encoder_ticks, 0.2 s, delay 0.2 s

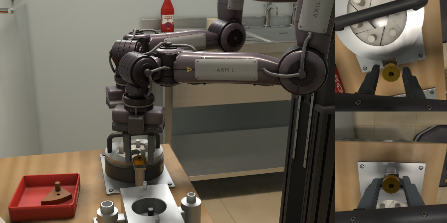R joints 0 0 -12 91 -52 -91 -32, 407 -93 77, 1 -1 -100, -100 -10 -1, 40. L joints 1 0 -32 90 52 -91 50, 410 87 77, 1 0 -100, -94 34 -1, 40. Torso joints 859. Base. Camera 551 953 490, -22 -92 -32, -97 23 0
2051,2046,1907,3081,1461,1015,1689,40,2064,2050,1679,3070,2643,1014,2621,40,859,0,0,2048

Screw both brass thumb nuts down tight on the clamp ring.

2091,2034,1933,3036,1254,1012,1249,40,2102,2029,1653,3024,2857,1012,3055,40,859,0,0,2048
